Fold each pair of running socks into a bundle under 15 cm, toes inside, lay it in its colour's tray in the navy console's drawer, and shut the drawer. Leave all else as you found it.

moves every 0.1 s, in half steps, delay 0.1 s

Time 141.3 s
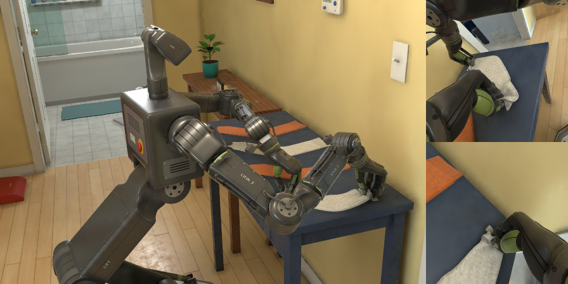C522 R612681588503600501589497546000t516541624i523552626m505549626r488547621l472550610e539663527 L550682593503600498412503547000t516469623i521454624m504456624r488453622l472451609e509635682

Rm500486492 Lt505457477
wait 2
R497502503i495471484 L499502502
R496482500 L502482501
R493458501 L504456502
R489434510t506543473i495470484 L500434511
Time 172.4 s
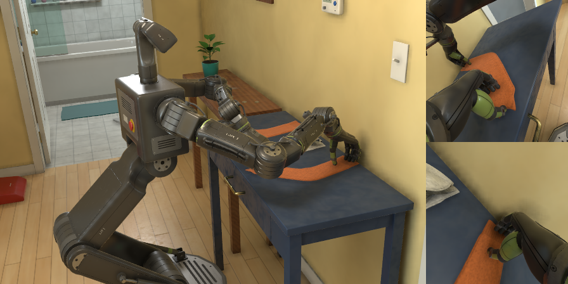C522 R606681649502600501584497554043t515518624i521575626m504576625r487577622l472579609e535648580 L530682644503600498408503540043t515482624i521424626m504424625r487423621l473422610e494634732

R493504497t500504500i500493500m500495500r500495500l500495500 L504506500t500495500i500506500m500505500r500505500l500504500
R493504497t500504500i500493500m500495500r500495500l500495500 L505506498i500506500m500505500r500505500
R491504496t500504500i500493500m500495500r500495500l500495500 L505506498t500495500i500506500m500505500r500505500l500504500
R491504496t500504500i500493499m500495500r500495500l500495500 L505506498t500495500i500506500m500505500r500505500l500504500
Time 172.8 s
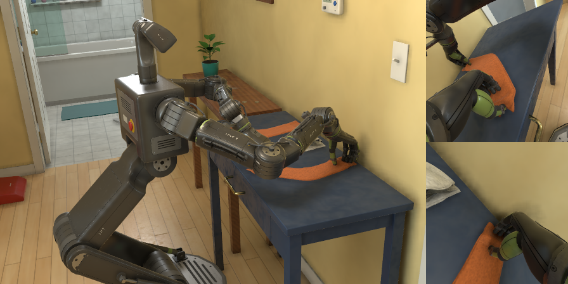C522 R605681648502600501584497554030t515522624i521567626m504569625r487570622l472572609e534648579 L532682644503600498408503540032t515478625i521432626m504431625r487430621l473427610e494634732

R491504496t500503500i500493499m500495500r500495500l500495500 L505506498t500495500i500506500m500504501r500505500l500504500
R492504494t500503501i500494500m500495500r500495500l500495500 L505506498t500494500i500506500m500504501r500505500l500505500
R490504493t500503500i500495500m500495500r500494500l500495500 L505506498t500494500i500506500m500505501r500505500l500505500
R490502493t500503500i500495500m500495500r500494500l500495500 L505506498t500494500i500506500m500505500r500505500l500506500
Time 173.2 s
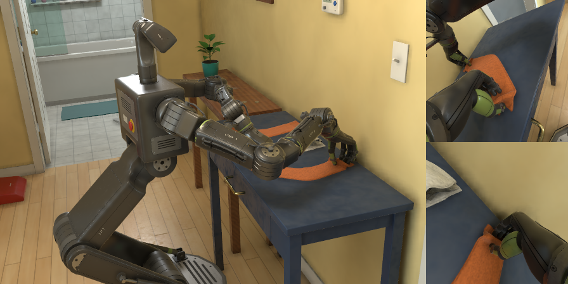C522 R603682647503600501584497554018t515528624i521559625m504563625r487564622l472566609e533647577 L533682643503600498408503540021t515475625i521439626m504438625r487436621l473431610e494634731

R489504495t499503500i500494500m500495500r500494500l500495500 L505508498t500493500i500506500m500505500r500505500l500506500
R491502496i500494500m500495500r500494500l501495500 L504508500t500493500i500506500m500505500r500505500l500506500
R491502496t500502501i500494500m500495500r500494500l501495500 L504508500t500491499i500506499m500505500r500505500l500506500
R491504496t500503501i500493499m500495500r500494500l500495500 L504508500t500490499i500507499m500505500r500505500l500506500
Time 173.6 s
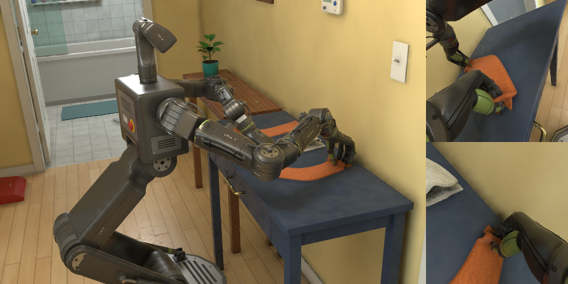C522 R602681646503600501584497554007t515533624i521554626m504557625r487557622l472560609e532647575 L535682643502600498408503540011t515471625i521446626m504444625r487443622l472439610e495634730

Rt500504500m500495500r500494500l500495500 Lt500491499i500506499m500505500r500505500l500506500
Rt500505500m500495500r500494500l500495500 Lt501491499m500505500r500505500l500506500
Rt500506500m500494500l500495500 Lt501491499m500505500r500505500l500506500
R498504499t500502499i500498499m500499499l500495500 Lt501486496i499506498m500502499r500505500l500505499
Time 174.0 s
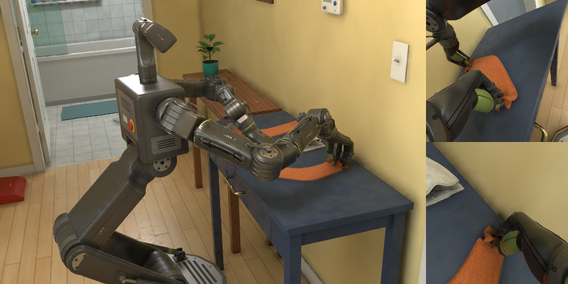C522 R601681646503600501584497554001t515536625i521551626m504551626r487549622l472553609e532647575 L535682642502600498408503540001t514466626i521451625m504450626r487449622l472447610e495634729

Rt502519493i499488496m500494497 Lt504468487i498515493m501507496
Rt504535483i497479491m501489494 Lt506454475i497523488m501512493
Rt507545473i496473486m501485492 Lt508450470i496527485m501513492
Lt507451471
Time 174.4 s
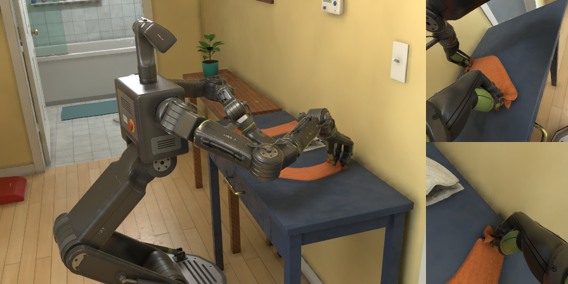C522 R601681646503600501584497554000t515537625i522550626m504550625r487547622l472549609e532647575 L535682642502600499408503540000t514465626i521450626m505451625r487453622l472451609e495634729

Rt506545473 Li496527485
R497498501i496473485 L498502499
R494476498 L501480498m501512494
R492450499 L504452500
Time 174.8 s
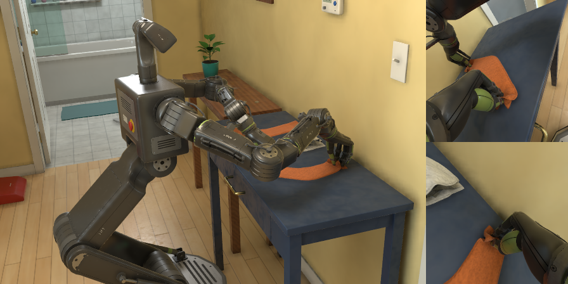C522 R601681646502600501584497554000t515538624i522551626m505549625r487547622l472549609e532647575 L535682642502600499408503540000t515463625i522450626m504453624r487454622l472451609e495634729

R488424512 L497426512
R485410529e509488510 L491412526e497432523
R484404541e527470533 L487404540e489396535
R485404544 L485402544e478378536
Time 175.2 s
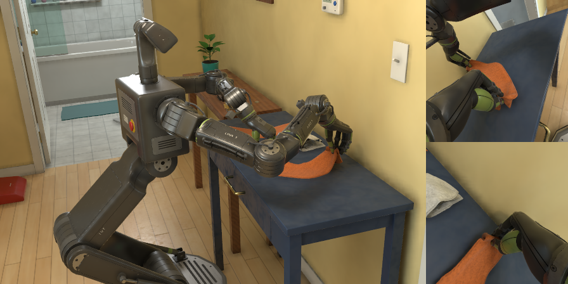C522 R599665649503600502584497554000t515539624i521552626m505549626r487547622l472549609e536642579 L535667646503600499408503540000t516463625i522450626m505453625r487454622l472451609e494619734

R485402546 L483402543e470390533
R484408541 L485408539e470424533
R489442526 L489442526e483466519
R493478510 L493478510
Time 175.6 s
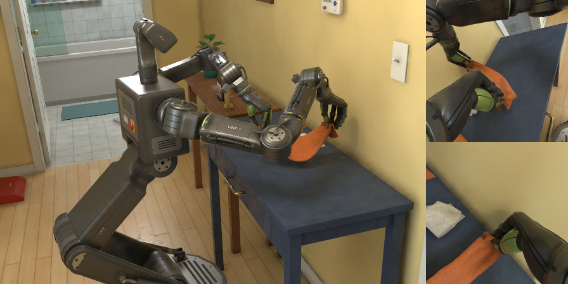C522 R596646658503600501584497554000t515539624i521552626m505549626r487547622l472549609e541634587 L533647655503600499408503540000t516463625i522450626m505453625r487454622l472451609e488602741

hold
R500498500
hold
hold
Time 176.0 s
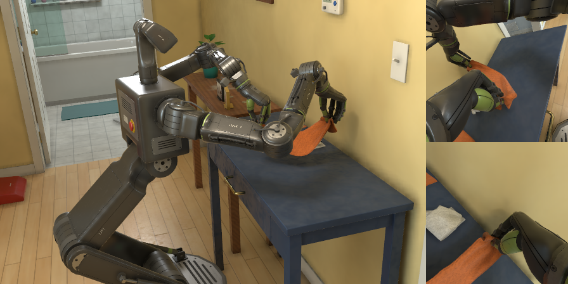C522 R596646658502600501584498554000t515539624i521552626m505549626r487547622l472549609e541634587 L533647655502600499408502540000t516463625i522450626m505453625r487454622l472451609e488602741

L498500504
R497498503
hold
hold
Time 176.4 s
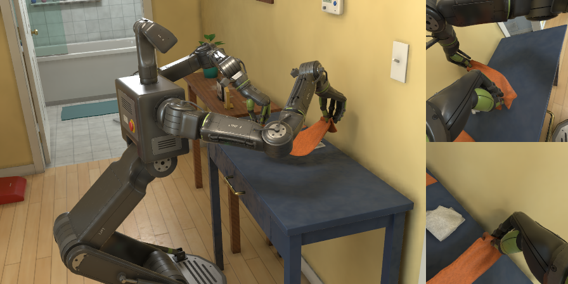C522 R596646658502600501584497554000t515539624i521552626m505549626r487547622l472549609e541634588 L533647655502600499408502540000t516463625i522450626m505453625r487454622l472451609e488602741

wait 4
R477498538 L476498540
R456498577500502500500 L456500581500502500500
R444498598 L447500601
R445498596500502500500 L446500599500502500500
